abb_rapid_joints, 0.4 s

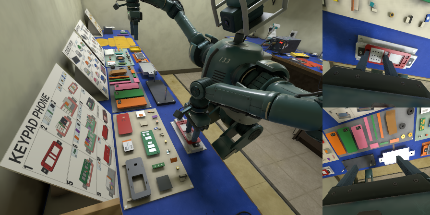R joints 152 49 -131 83 -55 105 -156, 433 -348 280, 0 0 -100, 0 -100 0, 110. L joints 126 60 -124 136 -79 76 -110, 312 221 34, -1 -1 -100, 2 -100 1, 41. Torso joints 247. Base. Camera 580 596 480, -27 -76 -59, -95 30 5
T_ROB_R: MoveAbsJ [151.6,48.7,-131.4,83.0,-55.0,104.5,-155.6], vmax, fine, tool0;
T_ROB_R: g_MoveTo 110.0;
T_ROB_L: MoveAbsJ [125.9,60.1,-124.0,136.2,-78.7,76.4,-109.6], vmax, fine, tool0;
T_ROB_L: g_MoveTo 40.7;
Set_torso [246.7];
Set_base [0.0,0.0,0.0];

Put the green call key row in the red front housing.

T_ROB_L: MoveAbsJ [127.2,60.8,-123.0,133.6,-76.4,78.4,-106.4], vmax, fine, tool0;
